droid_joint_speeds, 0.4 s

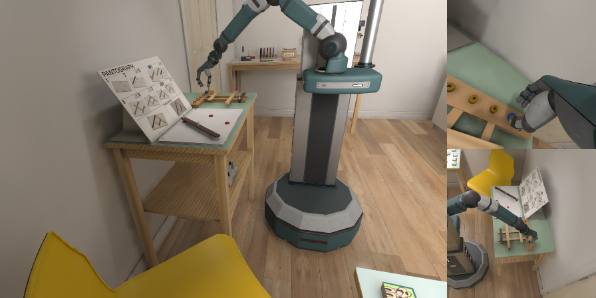R joints 103 43 88 12 0, -81 -649 876, 0 0 -100, -23 -97 0, 31, tips 15 24 124, 21 70 125, 4 69 125. Torso joints 581. Base. Camera 1270 -175 1174, -86 -25 -46, -24 97 -7

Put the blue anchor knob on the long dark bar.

[0.03, 0.05, -0.04, -0.01, 0.00, 0.67, 0.000, 0.000, 0.000, 0.000, 0.000, 0.000, 0.000, 0.000, 0.000, 0.000, 0.000, 0.000, 0.000]
